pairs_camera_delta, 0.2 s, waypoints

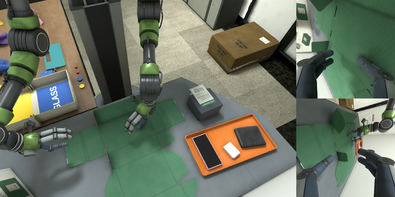R -309 157 711, 83 3 56, 46 -61 -64, 58, tips 0 -37 145, 12 38 146, -12 38 146. L -63 133 846, -46 84 30, 48 -5 88, 56, tips 0 35 144, 12 -38 147, -12 -38 147. Base. Camera 821, 0 -55 -84

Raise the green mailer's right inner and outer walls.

R: position x=-37 y=+44 z=+34 rotation rx=+0.2 ry=+0.4 rz=-0.2 grip=+1 thumb thumb_x=+0 thumb_y=-1 thumb_z=+0 index index_x=+0 index_y=+0 index_z=+0 middle middle_x=+0 middle_y=+0 middle_z=+0 | L: position x=-2 y=+3 z=+17 rotation rx=+0.5 ry=-0.4 rz=+0.4 grip=+36 thumb thumb_x=+0 thumb_y=+35 thumb_z=-3 index index_x=+0 index_y=+0 index_z=-1 middle middle_x=+0 middle_y=+0 middle_z=-1 | base forward=+0 left=+0 turn_left=+0.0
